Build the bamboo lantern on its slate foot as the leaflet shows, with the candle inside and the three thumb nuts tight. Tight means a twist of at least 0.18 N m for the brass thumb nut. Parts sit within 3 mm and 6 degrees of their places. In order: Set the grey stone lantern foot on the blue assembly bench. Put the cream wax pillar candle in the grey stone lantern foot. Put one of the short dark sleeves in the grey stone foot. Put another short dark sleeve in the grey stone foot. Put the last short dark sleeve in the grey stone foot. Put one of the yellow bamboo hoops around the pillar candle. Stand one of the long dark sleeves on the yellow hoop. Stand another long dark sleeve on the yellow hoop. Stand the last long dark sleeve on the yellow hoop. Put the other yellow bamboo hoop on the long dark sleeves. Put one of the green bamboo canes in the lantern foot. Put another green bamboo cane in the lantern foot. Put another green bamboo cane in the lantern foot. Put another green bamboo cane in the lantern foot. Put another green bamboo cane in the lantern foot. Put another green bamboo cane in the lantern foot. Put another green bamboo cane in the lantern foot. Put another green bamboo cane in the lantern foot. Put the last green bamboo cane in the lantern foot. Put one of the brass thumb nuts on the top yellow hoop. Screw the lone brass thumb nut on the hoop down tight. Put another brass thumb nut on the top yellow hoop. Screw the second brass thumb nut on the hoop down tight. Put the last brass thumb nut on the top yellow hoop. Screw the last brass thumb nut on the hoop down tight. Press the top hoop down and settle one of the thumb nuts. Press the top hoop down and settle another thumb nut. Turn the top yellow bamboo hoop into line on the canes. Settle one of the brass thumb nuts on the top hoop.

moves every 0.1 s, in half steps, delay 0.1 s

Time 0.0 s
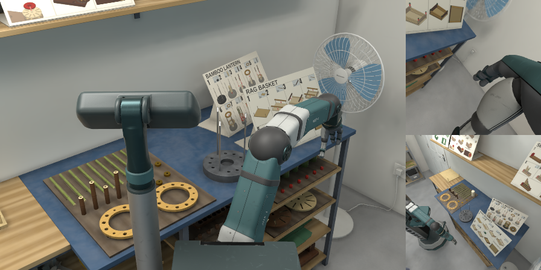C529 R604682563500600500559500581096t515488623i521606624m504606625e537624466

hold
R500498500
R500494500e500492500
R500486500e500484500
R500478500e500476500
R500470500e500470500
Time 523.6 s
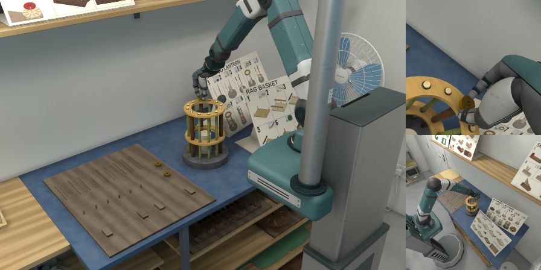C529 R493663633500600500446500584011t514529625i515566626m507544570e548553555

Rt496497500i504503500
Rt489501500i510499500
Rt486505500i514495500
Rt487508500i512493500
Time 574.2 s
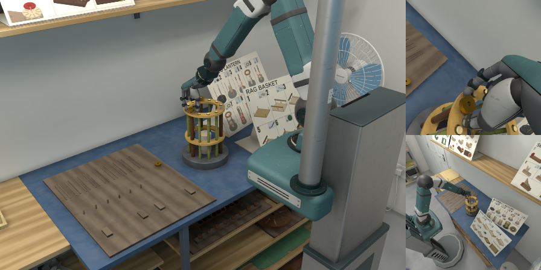C529 R485663606500600500433500574013t502527624i527564626m507545569e548547542

Rt507511499i495489497
Rt510511498i493488496
Rt510506499i495492497
Ri495492497
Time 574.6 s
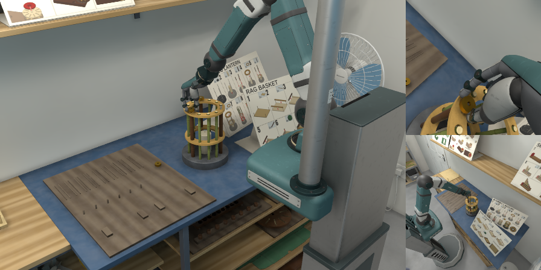C529 R485663606500600500433500574001t501535624i529557625m507545569e548547542

Rt510506499i494492497
Rt511506499i494492497
Rt512507498i494492496
Rt512508497i494492496
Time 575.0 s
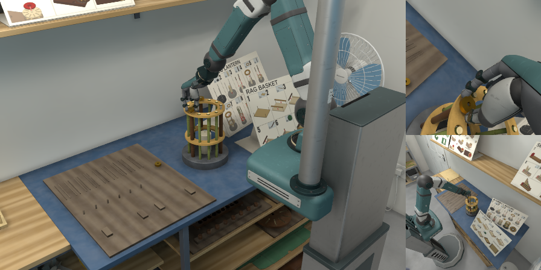C529 R485663606500600500433500574005t504532624i525559626m507545569e548547542

Rt512510497i494491496
Rt511511497i495490497
hold
Rt503499500i498501500
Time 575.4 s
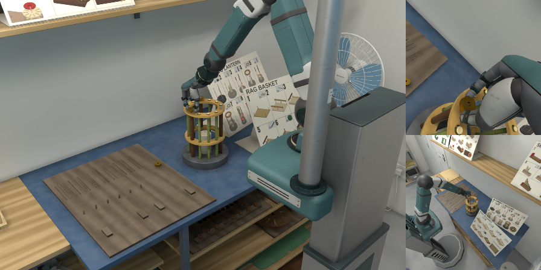C529 R485664606500600500433500574011t511529624i518563626m507545569e548547542

Rt501496499i499504499
Rt500495499i500504499
Rt496497500i505502500
Rt489501500i510498500
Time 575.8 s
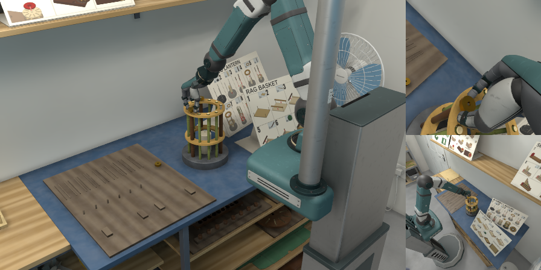C529 R485663606500600500433500574016t514525624i515567625m507545569e548547542

Rt486506500i514494500
Rt487508500i511492500
Rt496509500i505492500
Rt504511499i497490498
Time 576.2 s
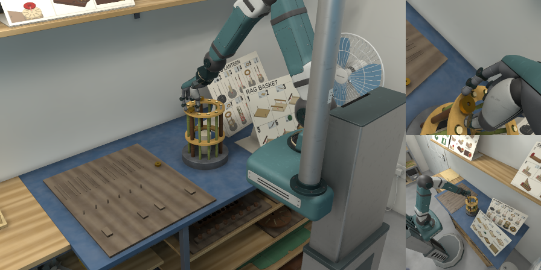C529 R485663606500600500433500574011t500528624i530563626m507545569e548547542

Rt510512499i493488497
Rt510507500
Rt510506500i495492498
Rt510506499i495492497
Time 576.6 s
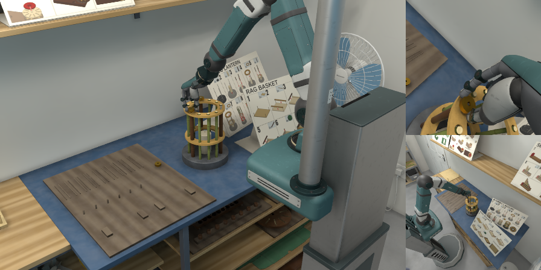C529 R485663606500600500433500574001t501535624i528557626m507545569e548547542

Rt510507498i494492496
Rt511507498i494492496
Rt512508497i494492496
Rt512509497i494491496
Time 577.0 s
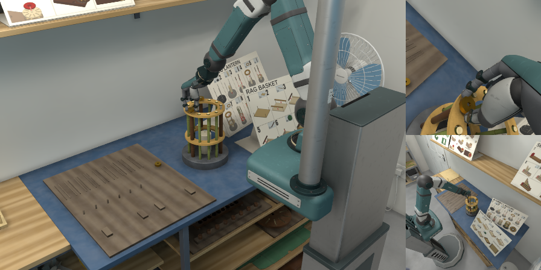C529 R485663606500600500433500574006t504532624i525560626m507545569e548547542

Rt511510497i494490496
Rt509511497
Rt504499500i497500500
Rt502497500i499503500
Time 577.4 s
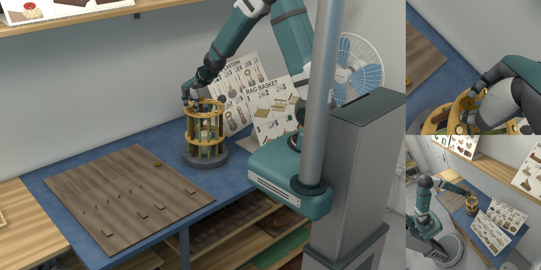C529 R485663606500600500433500574011t513528624i516563626m507545569e548547542

Rt501495500i500504500
Rt497497500i503503500
Rt491500500i508500500
Rt486505500i513496500
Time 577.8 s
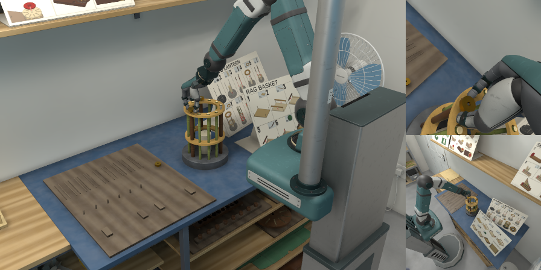C529 R485663606500600500433500574017t514524624i516567626m507545569e548547542

Rt486508500i513493500
Rt492508499i507492499
Rt501510499i500491498
Rt508511499i494489497
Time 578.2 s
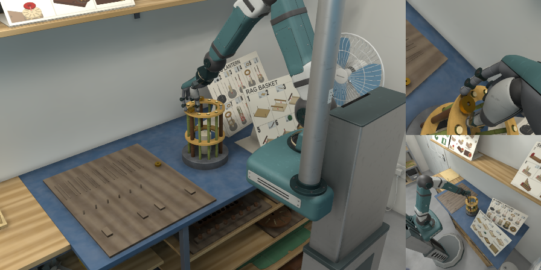C529 R485663606500600500433500574008t498530625i531561626m507545569e548547542

Rt510511499i493489497
Rt510506500i495492498
Rt510506499i495492497
Rt511506499i495492497
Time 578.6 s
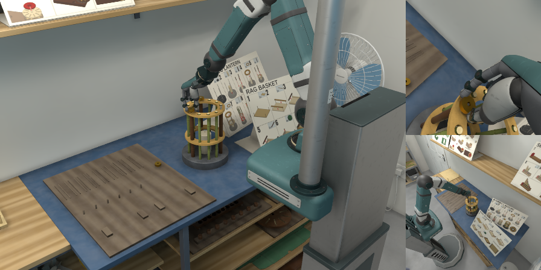C529 R485663606500600500433500574002t501535624i528558626m507545569e548547542

Rt511507498i494492496
Rt512507497i494492496
Rt512509497i494491496
Rt511510497i494490496
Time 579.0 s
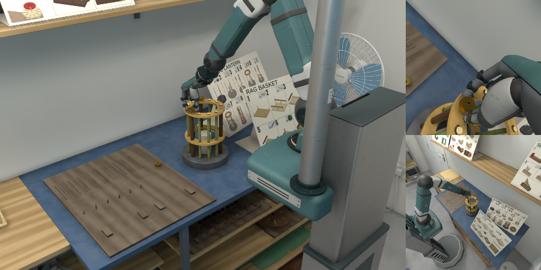C529 R485663606500600500433500574007t506531624i523561626m507545569e548547542

Rt510511497
Ri498489497
Rt502498500i498502500
Rt501495500i500505500
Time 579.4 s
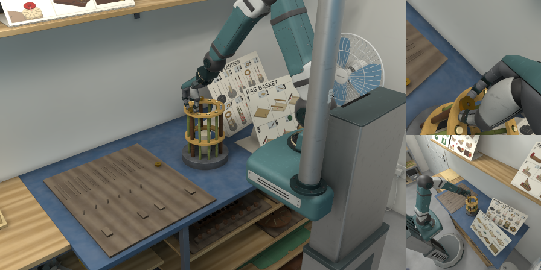C529 R485663606500600500433500574011t513528624i516563626m507545569e548547542

R500500500t499495500i501504500
Rt494498500i506502500
Rt488503500i511497500
Rt486507500i514493500
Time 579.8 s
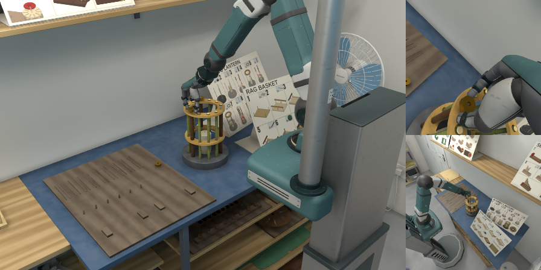C529 R485663606500600500433500574017t512524624i517568626m507545569e548547542

Rt489508499i510492499
Rt498509499i503492499
Rt505511499i496490498
Rt509512499i493488497
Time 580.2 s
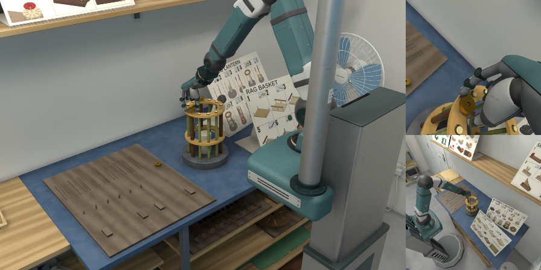C529 R485663606500600500433500574005t499532624i531559625m507545569e548547542

Rt510507500i494491498
Ri495492497
Rt511506499i495492497
Rt511507498i494492496
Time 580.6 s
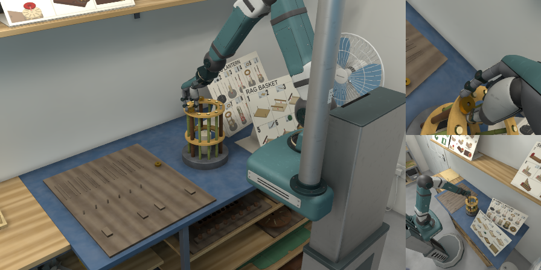C529 R485663606500600500433500574003t502534624i527558626m507545569e548547542

Rt511507497i493492496
Rt512508497
Rt511510497i494491496
Rt510511497
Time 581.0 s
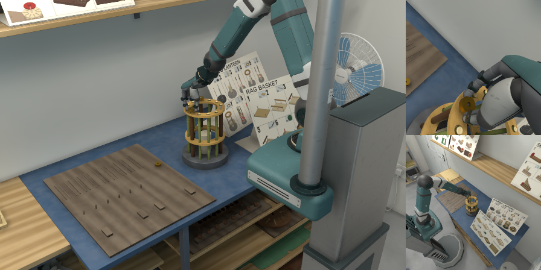C529 R485663606500600500433500574008t507530624i522562626m507545569e548547542

Rt509512497i497489497
Rt503499500i498501500
Rt501496500i499504500
Rt500495500i500504500
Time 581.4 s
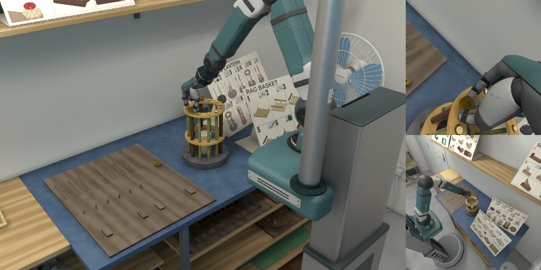C529 R485663606500600500433500574011t514528624i516564626m507545569e548547542

Rt497497500i504502500
Rt490500500i509499500
Rt486505500i513495500
Rt486508499i512493499
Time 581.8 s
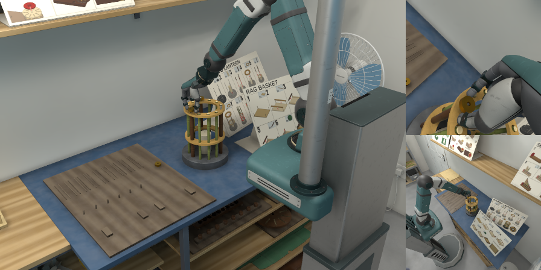C529 R485663606500600500433500574017t510524625i520567626m507545569e548547542

Rt494509499i506492499
Rt503510499i499490498
Rt509512499i494488497
Rt511508500i494491498
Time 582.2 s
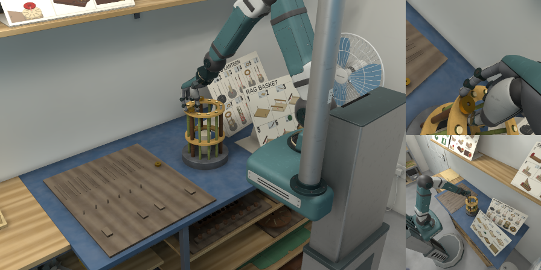C529 R485663606500600500433500574003t499533624i530558625m507545569e548547542

Rt510506500i494492498
Rt510506499
Rt510507499i494492497
Rt511507498i494492496
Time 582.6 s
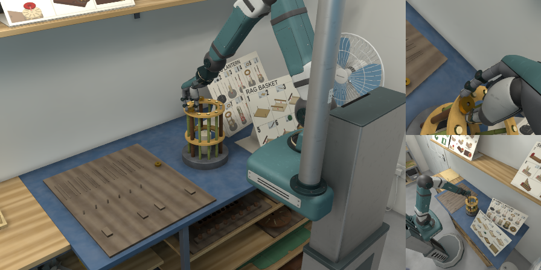C529 R485663606500600500433500574004t503533624i527558626m507545569e548547542

Rt511508498i493492496
Rt512509497i494491496
Ri495490496
Rt509511496i496489496
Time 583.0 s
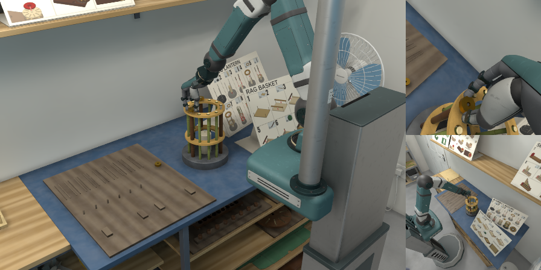C529 R485663606500600500433500574009t508529625i521562626m507545569e548547542

Rt504499499i497500499
Rt502497500i498503500
Rt501495500i500505500
Rt499497500i502503500
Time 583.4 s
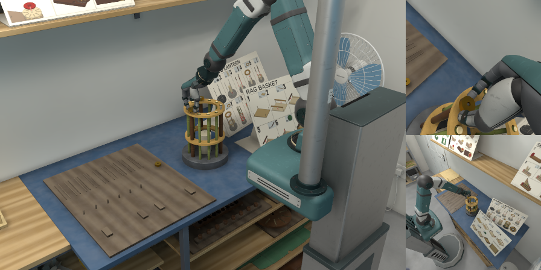C529 R485664606500600500433500574013t514527624i515565626m507545569e548547542

Rt493499500i508501500
Rt487504500i512496500
Rt485507500i513493500
R500500500t490508500i508492500
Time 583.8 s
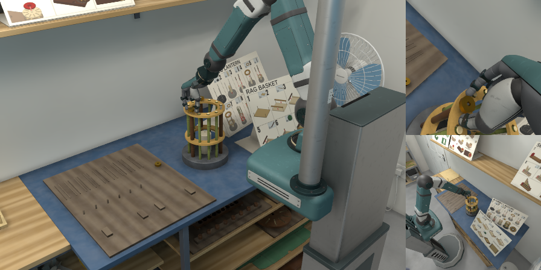C529 R485663606500600500433500574016t507525624i523567626m507545569e548547542

Rt499510500i501491499
Rt507512499i495489497
Rt510512498i493488496
Rt511506499i495492497
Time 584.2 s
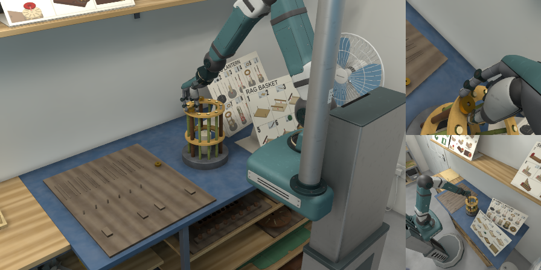C529 R485664606500600500433500574002t500535624i529557625m507545569e548547542

Ri495492497
Rt511506499i495492497
Rt511507499i494492497
Rt511508498i493492497
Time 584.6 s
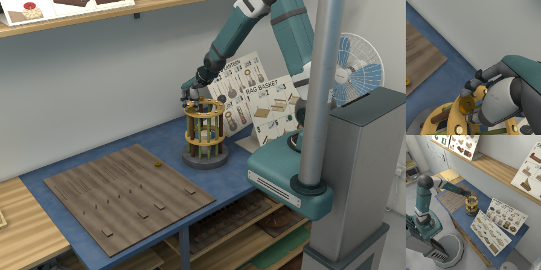C529 R485664606500600500433500574004t503533624i527559626m507545569e548547542

Rt512508497i494491496
Rt511510497i494490496
Rt510511496
hold
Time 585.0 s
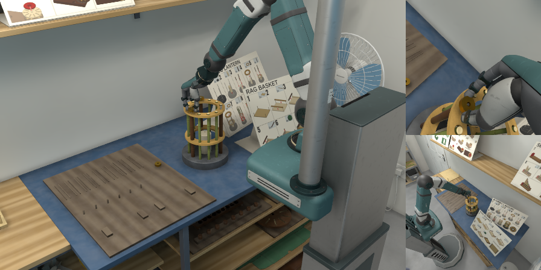C529 R485664606500600500433500574010t509529624i520562626m507545569e548547542

Rt503499500i498501500
Rt502496500i499504500
Rt500495500i500505500
Rt496497500i505502500
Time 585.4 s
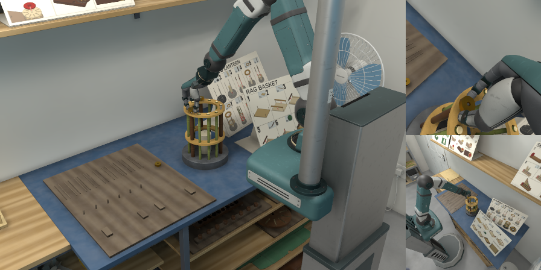C529 R485664606500600500433500574013t513527624i516565626m507545569e548547542

Rt489501500i510499500
Rt486506500i514494500
Rt487508500i511493500
Rt495509500i504492499
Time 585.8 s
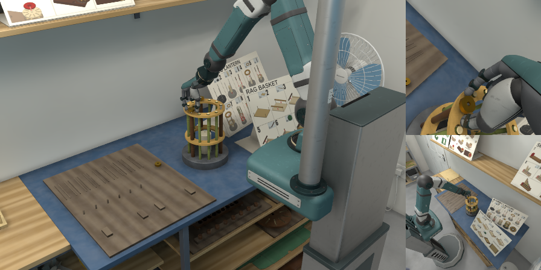C529 R485664606500600500433500574015t504526624i525565626m507545569e548547542

Rt504511499i497490498
Rt510512499i493488497
Rt511507499
Ri495492497
